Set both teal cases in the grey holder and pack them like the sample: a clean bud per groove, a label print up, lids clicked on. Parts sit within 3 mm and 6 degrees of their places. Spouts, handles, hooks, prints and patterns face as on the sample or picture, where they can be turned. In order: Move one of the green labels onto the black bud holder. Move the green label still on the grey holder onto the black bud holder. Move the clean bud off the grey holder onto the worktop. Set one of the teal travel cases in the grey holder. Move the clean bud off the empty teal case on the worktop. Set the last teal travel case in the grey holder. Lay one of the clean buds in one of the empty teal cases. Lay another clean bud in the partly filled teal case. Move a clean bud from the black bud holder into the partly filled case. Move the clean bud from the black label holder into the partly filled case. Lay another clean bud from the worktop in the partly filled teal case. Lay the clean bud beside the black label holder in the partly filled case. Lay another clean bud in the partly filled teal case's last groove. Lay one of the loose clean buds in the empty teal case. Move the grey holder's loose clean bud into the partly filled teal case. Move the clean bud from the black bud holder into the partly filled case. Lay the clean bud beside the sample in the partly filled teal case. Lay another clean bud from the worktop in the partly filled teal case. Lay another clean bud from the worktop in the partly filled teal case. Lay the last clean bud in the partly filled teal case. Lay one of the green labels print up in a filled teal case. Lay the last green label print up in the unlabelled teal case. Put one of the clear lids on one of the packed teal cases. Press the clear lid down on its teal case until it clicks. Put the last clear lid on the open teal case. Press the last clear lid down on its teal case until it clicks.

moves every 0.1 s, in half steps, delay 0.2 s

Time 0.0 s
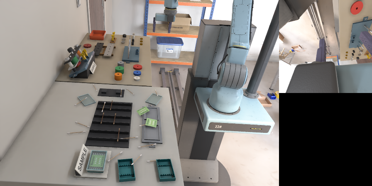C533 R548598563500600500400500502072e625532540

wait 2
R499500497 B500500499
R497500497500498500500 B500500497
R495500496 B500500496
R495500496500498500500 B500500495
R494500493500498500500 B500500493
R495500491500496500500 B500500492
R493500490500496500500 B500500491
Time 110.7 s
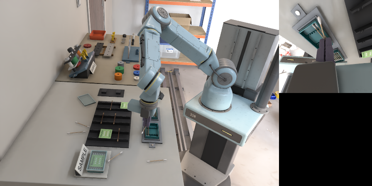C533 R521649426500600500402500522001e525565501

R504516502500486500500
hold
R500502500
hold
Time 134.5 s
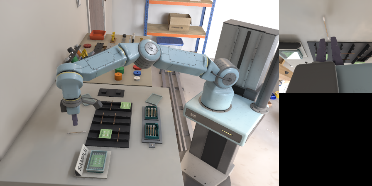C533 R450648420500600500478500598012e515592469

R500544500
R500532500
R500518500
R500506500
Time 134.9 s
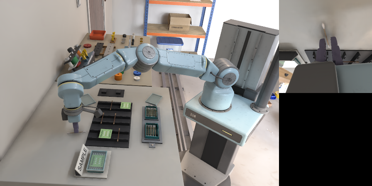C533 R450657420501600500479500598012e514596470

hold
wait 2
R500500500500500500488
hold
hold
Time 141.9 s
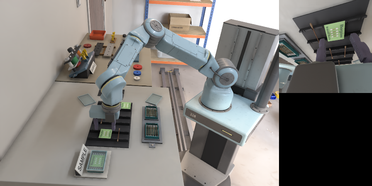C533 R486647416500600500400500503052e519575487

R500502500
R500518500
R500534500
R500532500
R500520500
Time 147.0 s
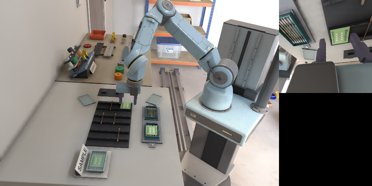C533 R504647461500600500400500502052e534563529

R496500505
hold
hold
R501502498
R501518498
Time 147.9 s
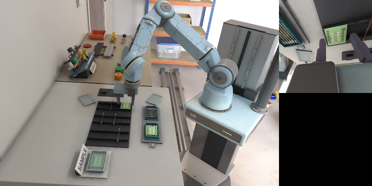C533 R503652463500600500400500502052e533566530

R500504500
hold
hold
R500500500500500500492
hold
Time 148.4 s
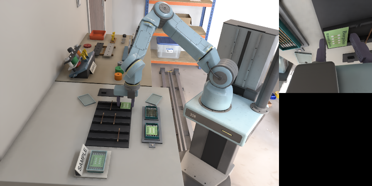C533 R503654463500600500400500503052e532566530

hold
hold
R500498500
R500490500
R504480500
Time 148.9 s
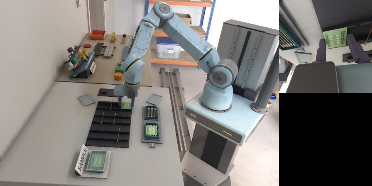C533 R503654463500600500400500503045e532566530

R520472494
R541472486
R565482476
R580494472500498500500
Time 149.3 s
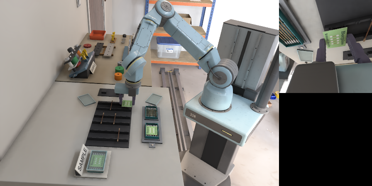C533 R506649462500600500400500503045e535562530

R585500472
R577502475
R562508479501500498500
R544516485
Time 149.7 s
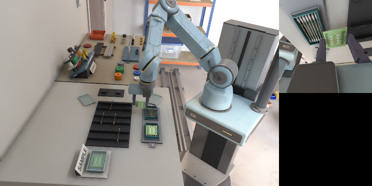C533 R523647456499600500400499502045e537558526

R524520491
R508520497
R503514499
R500504500
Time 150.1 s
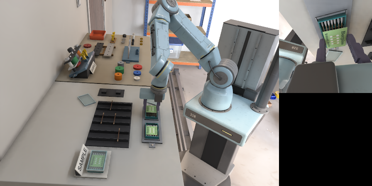C533 R531651453500600501400500502045e535558523

hold
hold
hold
R500500500500500500527
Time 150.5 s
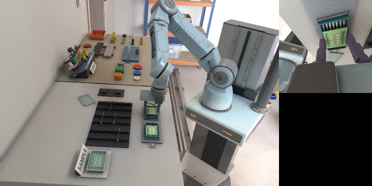C533 R531652453500600500400500502045e535559523

hold
hold
hold
hold
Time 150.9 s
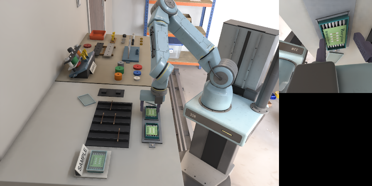C533 R531652453500600500400500502072e535559523

hold
R502494501
R503482503500504500500
R506476516500510500500
R509482543500520500500e531488544
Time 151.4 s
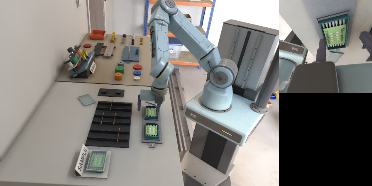C533 R531650454500600500400500503072e536558523

R513490569500530500500
R518498587500536500500
R521502586500536500500
R519504576500532500500
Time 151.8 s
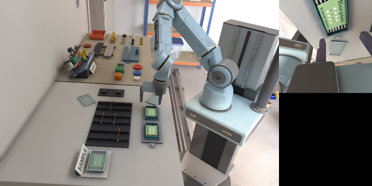C533 R534647467500600500403500523072e546554536

R515508559500526500500
R512512538500518500500
R505514518500510500500
R502508505500504500500
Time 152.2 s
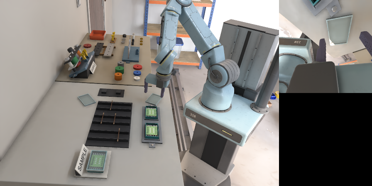C533 R538649480500600500409500542072e555553546

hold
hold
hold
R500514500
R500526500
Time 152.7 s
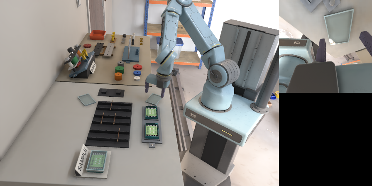C533 R538650481500600500410500544072e555553546

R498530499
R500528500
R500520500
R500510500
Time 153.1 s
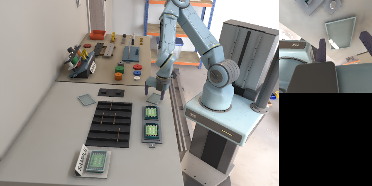C533 R538655481500600500410500544072e550556545

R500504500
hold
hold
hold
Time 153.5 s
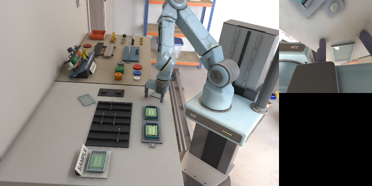C533 R538658481500600500410500544072e549557545

R500490500
R503480503
R508476521
R511478535
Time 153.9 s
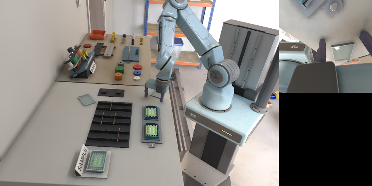C533 R538655481500600500410500544072e551556545

R508486526
R503496508
hold
hold
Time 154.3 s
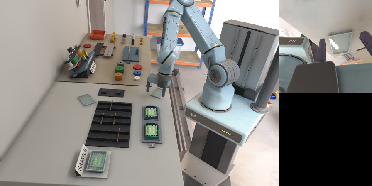C533 R540652486500600500410500544072e558553549

hold
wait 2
R502498501e504508506
Re511510505
Re519510502
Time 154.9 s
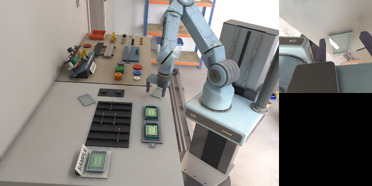C533 R540652486500600500410500544072e559554550

Re523512502
Re525516502
Re527520503
Re530522502
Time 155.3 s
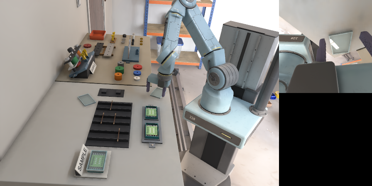C533 R540652486500600500410500544072e563556550

Re530524502
R501500498e527526503
Re527526503
R500500500e527528503
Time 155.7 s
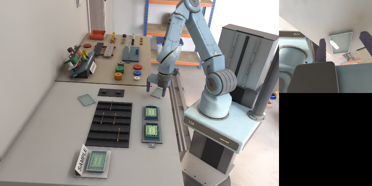C533 R540652486500600500410500544072e569562551

Re525528502
Re519524502
R500502500e513518501
Re509514500
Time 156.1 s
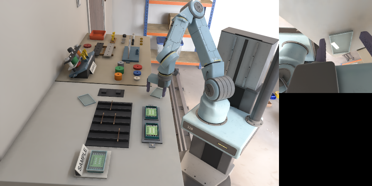C533 R540652486500600500410500544072e575567551

hold
hold
hold
hold
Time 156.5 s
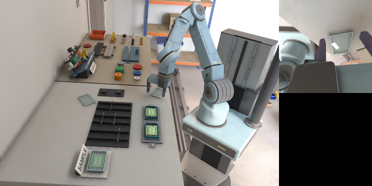C533 R540652486500600500410500544072e576569551

R513500530
R523502556
R521512551
R510522526
R503524512e497514512
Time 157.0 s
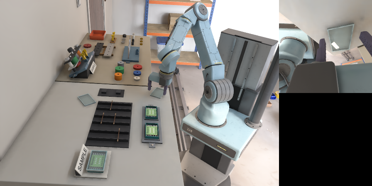C533 R544653494500600500410500544072e584570557

R502520505
R500512500
R501504498
hold
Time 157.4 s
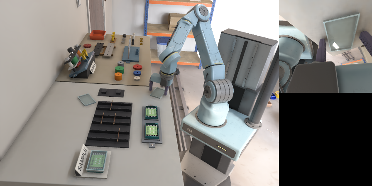C533 R544657496500600500410500544072e583572559

hold
R500500500501500498483
hold
R500500500500500500500
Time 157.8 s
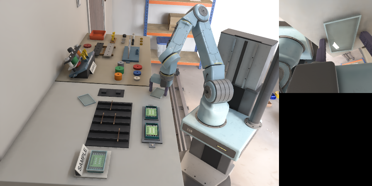C533 R544657496500600500410500544072e583572558

hold
R500498500500500500497
R500490500500498500500
R499478497500496500500
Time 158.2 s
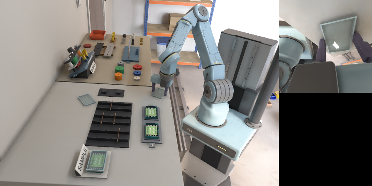C533 R544657496500600500410500544056e583572558

R494464484500492500500
R484454467500484500500
R475460438500478500500
R469472416500476500500e430488447
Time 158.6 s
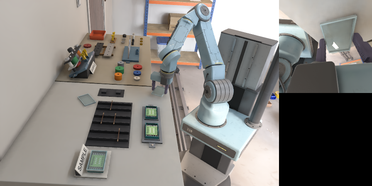C533 R543651493500600500408500539056e584570556

R468486405500474500500e417492437
R472494405500474500500e419494431
R478498407500476500500
R482500413498478499500
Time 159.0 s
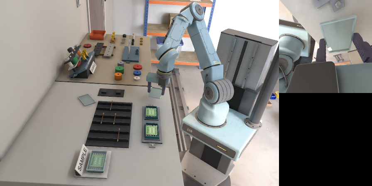C533 R537646475500600500402500521056e567567542

R486500428498482499500
R488500442499486502500
R492500459499490502500
R494500475500492500500
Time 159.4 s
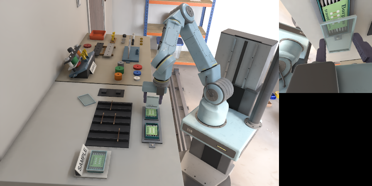C533 R533646458501600500400501506056e556567529

R496500489
hold
hold
hold
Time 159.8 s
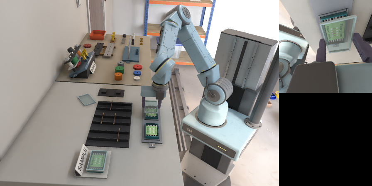C533 R532646453501600500400501501056e553568526

R502510501499502502500
R504522502
R504524502
R504522502
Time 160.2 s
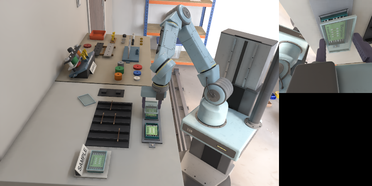C533 R532648453500600500400500502056e553568526

R502516501
R500512500
R500510500e488508501
R500508500e490508502
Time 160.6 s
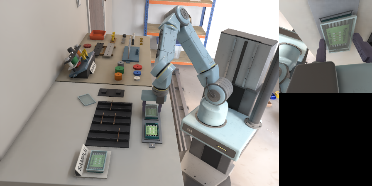C533 R532652453500600500400500502056e551569526

hold
R500502500
hold
hold
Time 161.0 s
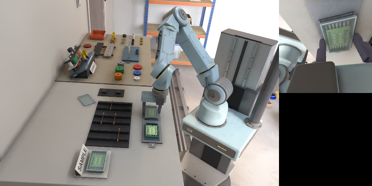C533 R532653453500600500400500502056e550570526

hold
R500500500500500500507
hold
hold
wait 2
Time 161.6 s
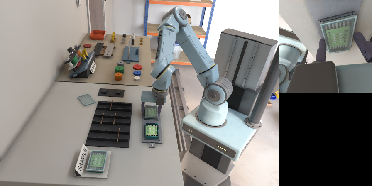C533 R532653453500600500400500502063e550570526

R503494499
R503488499
R500486500
R497488501
hold
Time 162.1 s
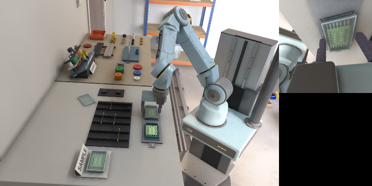C533 R533651453500600500400500502063e551569526

hold
hold
R491500500501500498477
R484500502
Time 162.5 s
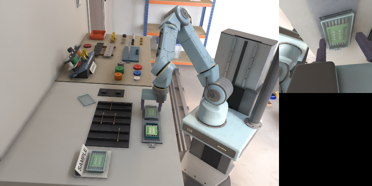C533 R532650453500600500400500502063e551569526

R488504503
R497506501
R498508499
R498510499
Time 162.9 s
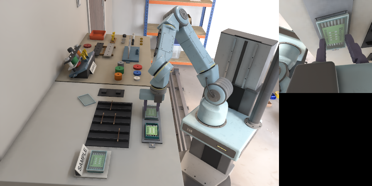C533 R530651454501600500400501502040e550570526

R500514500
R500518500
hold
hold
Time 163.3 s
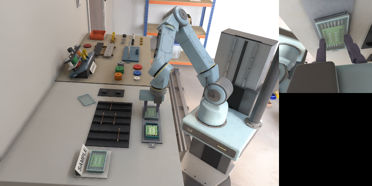C533 R530652453500600500400500502040e550570526

R499504502500500500532
R495490502501496498500
R474476510501490498500
R450470519498486499500
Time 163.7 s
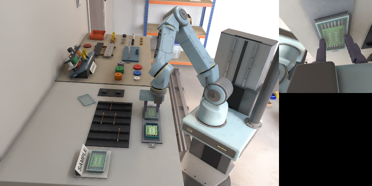C533 R530651454500600500400500501050e551570526

R423480529500482500500
R405492537500478500500
R400498539500476500500e471532516
R396500541500476500500e469534510
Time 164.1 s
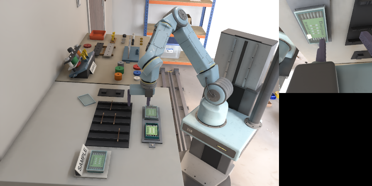C533 R514647459500600500401500487072e549573529

R398500538500476500500e468532503
R398500538500476500500
R397500540502476501500
R397500540501476503500
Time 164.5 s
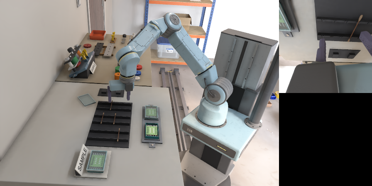C533 R492647468501600500405501469072e542580531

R398500538499476502500
R397502540500476500500
R403508536500478500500
R416516532499480502500
